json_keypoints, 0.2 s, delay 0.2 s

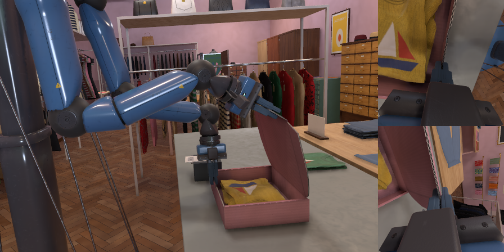R 599 -149 306, 86 14 -50, 50 0 87, 7. L 454 23 59, 0 -17 -98, -100 2 0, 3. Base. Camera 325 -892 430, 6 98 -19, 99 -8 -7
{"right": {"points": [496.4, -165.6, 365.3, 592.7, -149.1, 294.2, 606.1, -149.2, 317.5]}, "left": {"points": [454.5, 43.4, 177.5, 442.9, 22.9, 59.3, 465.5, 22.4, 59.4]}, "base": [0.0, 0.0, 0.000]}

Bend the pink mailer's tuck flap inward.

{"right": {"points": [490.8, -165.0, 356.0, 593.3, -149.5, 294.4, 603.6, -149.5, 316.2]}, "left": {"points": [447.6, 43.4, 178.3, 437.4, 22.9, 60.0, 457.4, 22.5, 60.1]}}
